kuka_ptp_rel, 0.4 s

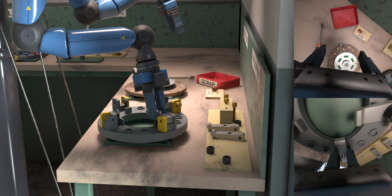R joints -4 -14 106 -16 -84 64, 379 -258 88, 15 -26 -95, 86 51 0, 22. L joints 17 10 108 6 -100 172, 534 333 244, 33 -1 -95, 13 -99 5, 94. Torso joints 845. Base. Camera 222 -1558 511, 9 96 -28, 99 -10 -2

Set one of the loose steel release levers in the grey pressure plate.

R: PTP_REL {A1 0.04, A2 -0.10, A3 -0.30, A4 -0.16, A5 0.53, A6 0.09}
R: GRIP(36.4)
